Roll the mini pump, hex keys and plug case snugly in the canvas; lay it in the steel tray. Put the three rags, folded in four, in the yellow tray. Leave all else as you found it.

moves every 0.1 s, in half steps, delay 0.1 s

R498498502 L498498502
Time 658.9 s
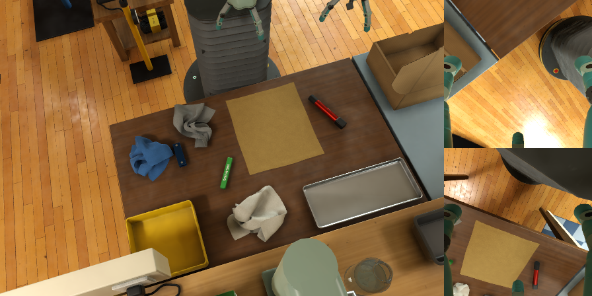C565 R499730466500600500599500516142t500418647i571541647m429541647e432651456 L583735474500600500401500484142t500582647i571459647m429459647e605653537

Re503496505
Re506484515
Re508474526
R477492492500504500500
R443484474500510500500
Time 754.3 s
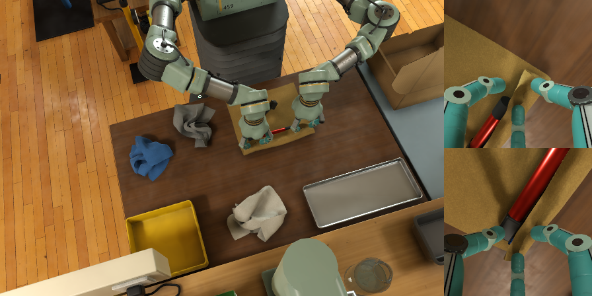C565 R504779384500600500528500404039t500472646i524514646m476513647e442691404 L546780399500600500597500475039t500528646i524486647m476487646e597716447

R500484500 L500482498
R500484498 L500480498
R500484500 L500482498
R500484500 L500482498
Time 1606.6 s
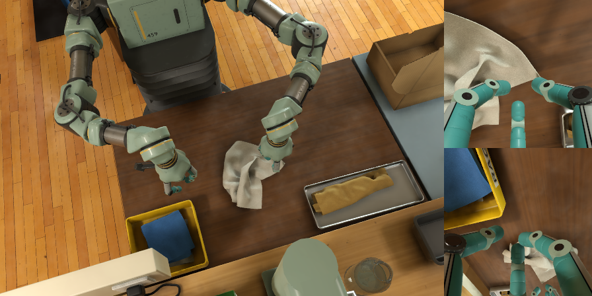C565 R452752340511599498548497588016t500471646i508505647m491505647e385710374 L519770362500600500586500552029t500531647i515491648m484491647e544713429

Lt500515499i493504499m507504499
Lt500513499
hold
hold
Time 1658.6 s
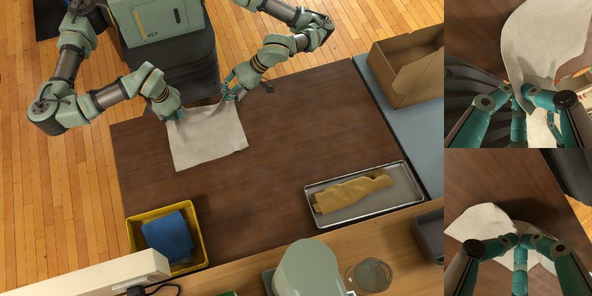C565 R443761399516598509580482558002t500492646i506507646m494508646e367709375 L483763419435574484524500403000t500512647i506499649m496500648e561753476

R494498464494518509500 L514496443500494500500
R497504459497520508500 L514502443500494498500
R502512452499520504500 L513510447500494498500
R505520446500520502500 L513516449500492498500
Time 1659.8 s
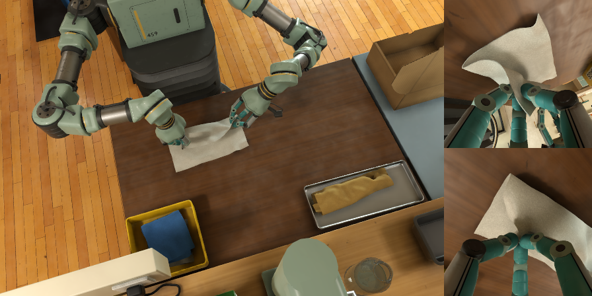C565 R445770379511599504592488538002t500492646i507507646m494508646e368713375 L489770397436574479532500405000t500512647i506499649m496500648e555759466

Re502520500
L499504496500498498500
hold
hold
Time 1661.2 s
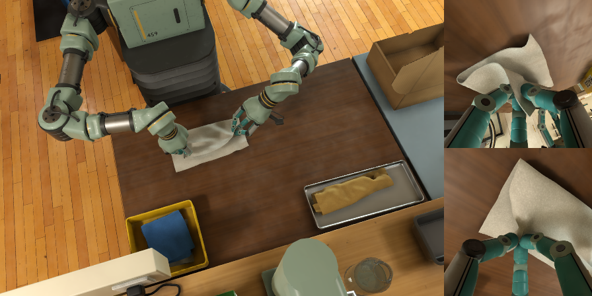C565 R446775374510599504593489535002t500492646i507507646m494508646e369718375 L490775392438575478533500406000t500512647i506499649m496500648e552761464

R500516486 L500516488501498496500
R501516492 L503516492
R503516494 L505516495
R505516497 L505514497
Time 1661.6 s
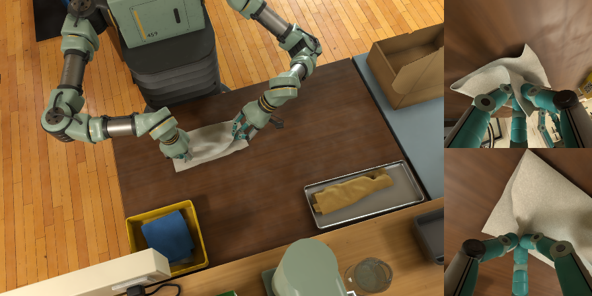C565 R446778371510599504593490534002t500492646i507507646m494508646e370720375 L490778390439576478534500406000t500512647i506499649m496500648e551762462

R505516497 L505514497
R505514497 L505514497
R502510498 L502510498
hold
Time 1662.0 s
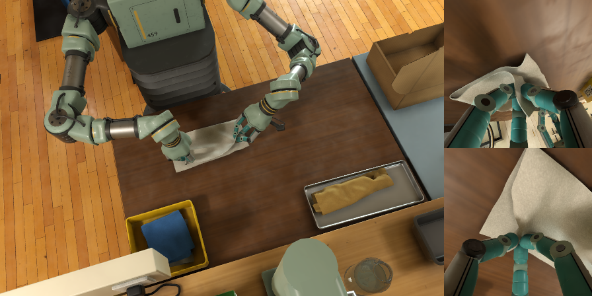C565 R447780371510599504593490534002t500492646i507507646m494508646e371722375 L491781389439577478534500406000t500512647i506499649m496500648e550763463

hold
hold
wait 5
Rt500506497i500497501m499496501
Rt500493499
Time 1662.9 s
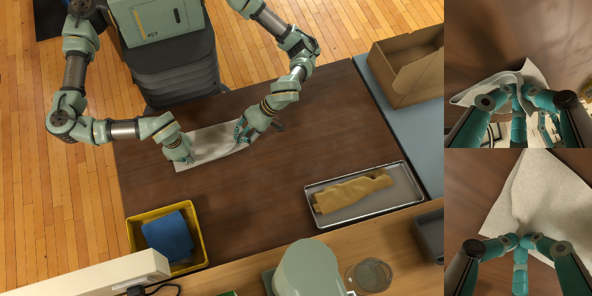C565 R447781370510599503593490534002t500492646i507507646m494508646e371723375 L492782389439577478534500406000t500512647i506499649m496499648e550764463

Rt500489501
Rt500486503
Rt500482504
Rt500483503
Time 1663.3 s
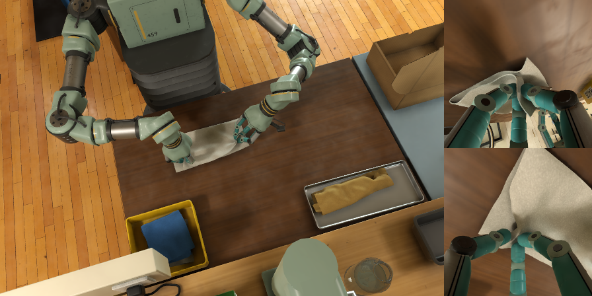C565 R447781370510599503593490534009t500479648i507504647m492504647e371723375 L492782389439577478534500406000t500512647i506499649m496499648e550764463

Rt500484501
Rt500485500
Rt500485499
Rt500485499
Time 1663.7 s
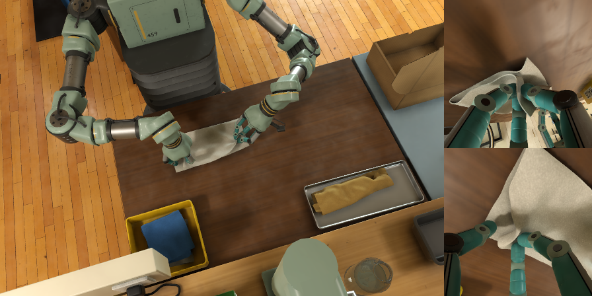C565 R447781370510599503593490534023t500459650i507504647m492504647e371723375 L492782389439577478534500406000t500512647i506499649m496499648e550764463

Rt500484498
Rt500485497
Rt500490498
hold
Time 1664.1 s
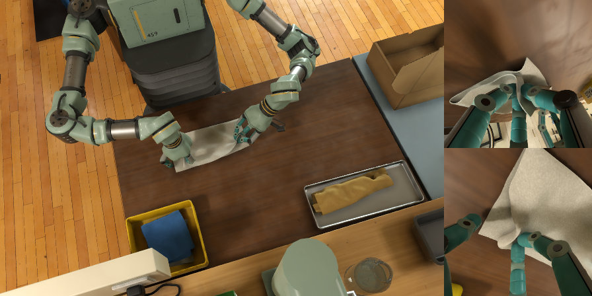C565 R447781370510599503593490534035t500440647i507504647m492504647e371723375 L492782389439577478534500406000t500512647i506499649m496499648e550764463

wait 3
Lt500497496i486505490m512505491
Lt500508499i505495501m495495501
Lt500515503
Lt500518504i502496499m498497499
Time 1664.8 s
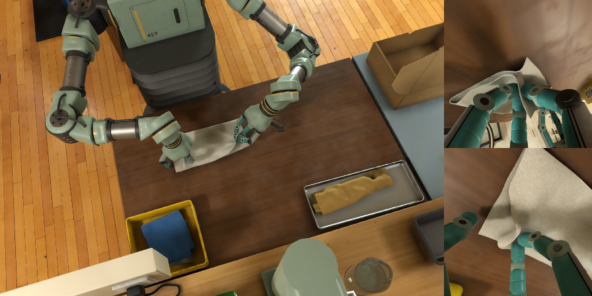C565 R447781370510599503593490534037t500437647i507504647m492504647e371723375 L492782389439577478534500406002t500515646i506499648m495499648e550764463

Lt500519503i499499498
Lt500516501
Lt500516500
Lt500516499
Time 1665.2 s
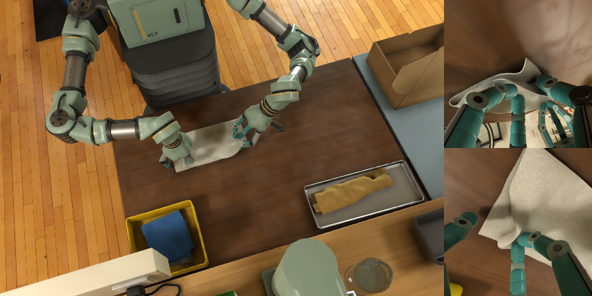C565 R447781370510599503593490534037t500437647i507504647m492504647e371723375 L492782389439577478534500406020t500537650i508496647m493496647e550764463

Lt500515499
Lt500515498
Lt500512498
Lt500508498
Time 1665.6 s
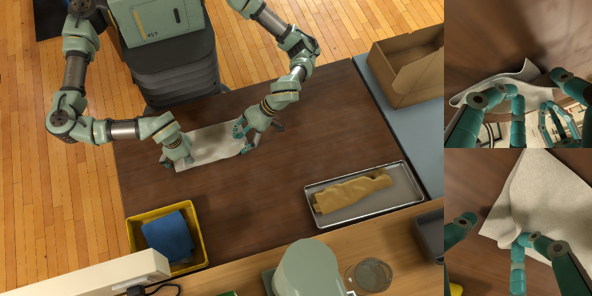C565 R447781370510599503593490534037t500437647i507504647m492504647e371723375 L492782389439577478534500406033t500556649i508496647m493496647e550764463

hold
hold
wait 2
R499478504 L502476502
R501458506 L504456503
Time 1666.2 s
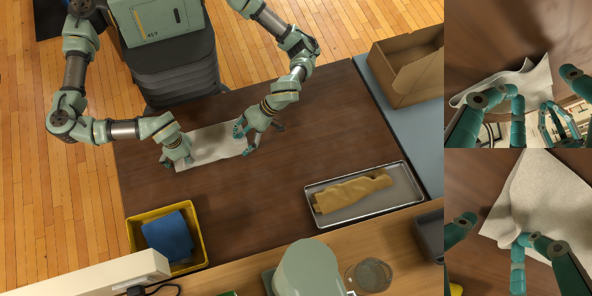C565 R447781370510599503593490534037t500437647i507504647m492504647e371723375 L492782389439577478534500406038t500564647i508496647m493496647e550764463

R501438506 L506438503500500500500
R503434509 L505436505500502500500
R503448517498500500500 L504446499499512494500
R508466528496502501500 L499462492496526487500
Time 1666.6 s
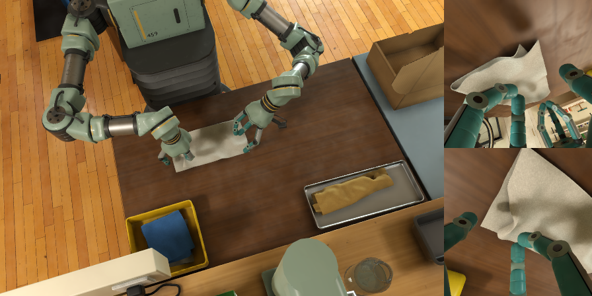C565 R448774371510599503593490534037t500437647i507504647m492504647e372717374 L493775389439577478534500406038t500564647i508496647m493496647e553759461

R508482536494502501500 L496476485495536483500e486470441
R509488540492502501500 L495482481493542481500
R509490542492502499500 L495484481493542479500
R509490542492502499500 L493484481491544478500
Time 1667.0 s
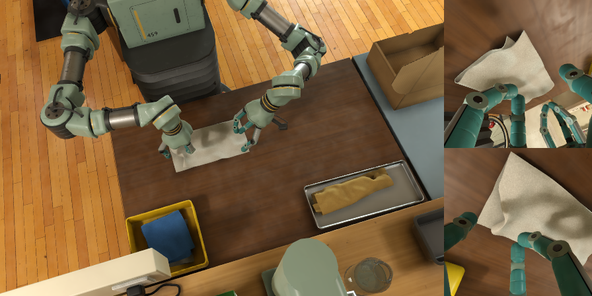C565 R449770375509600500594491534037t500437647i507504647m492504647e373713374 L493770388442580486519496402038t500564647i508496647m493496647e552754454

R509492542492502499500 L493486483491544478500
R509490542492502499500e520496499 L493486483491544478500
R509490542490502500500e522492502 L495484481491542478500
R511490542490502500500 L493484481491542478500
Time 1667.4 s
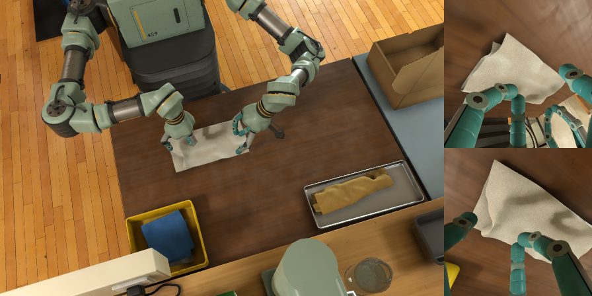C565 R451769381510599496594492533037t500437647i507504647m492504647e376711374 L492769385449586495495491401038t500564647i508496647m493496647e549748446

R509492542490502500500 L493486483491542478500
R511492540492502499500 L493486483493544479500
R514494535494502499500 L486490487493544483500
R519500530494502501500 L477498490496546485500
